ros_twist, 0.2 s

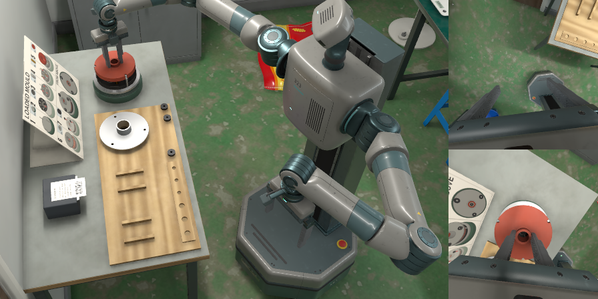R 458 -729 139, 0 0 -100, -100 9 0, 41. L 470 281 294, 0 0 -100, 0 -100 0, 128. Base. Camera 1098 757 1608, -39 -47 -79, -80 60 3

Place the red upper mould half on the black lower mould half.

right_twist: {linear: {x: -0.001, y: -0.001, z: -0.026}, angular: {x: 0.00, y: 0.00, z: 0.00}}
right_gripper: {position: 0.032}
left_twist: {linear: {x: 0.000, y: 0.000, z: 0.000}, angular: {x: 0.00, y: 0.00, z: 0.00}}
left_gripper: {position: 0.128}
cmd_vel: {linear: {x: 0.000, y: 0.000}, angular: {z: 0.00}}
